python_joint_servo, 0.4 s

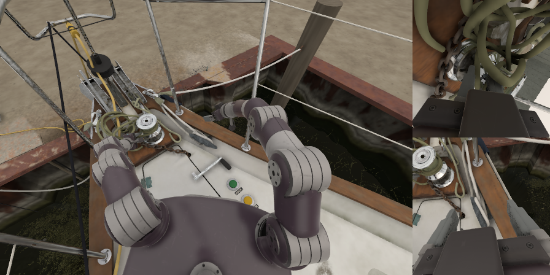R joints -14 45 46 44 75 26 -101, 632 48 363, 44 53 -72, 77 -64 0, 94. L joints 45 99 8 43 -72 -34 136, 566 519 153, 78 1 -63, 62 16 77, 25. Torso joints 195. Camera 14 13 1059, 55 6 -83, 12 -99 0
right.servo_j([-0.240, 0.780, 0.810, 0.767, 1.308, 0.446, -1.766])
right.gripper.move(0.094)
left.servo_j([0.778, 1.732, 0.136, 0.747, -1.254, -0.601, 2.378])
left.gripper.move(0.025)
torso.move(0.195)

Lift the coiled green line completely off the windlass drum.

left.servo_j([0.756, 1.869, 0.029, 0.655, -1.350, -0.587, 2.554])
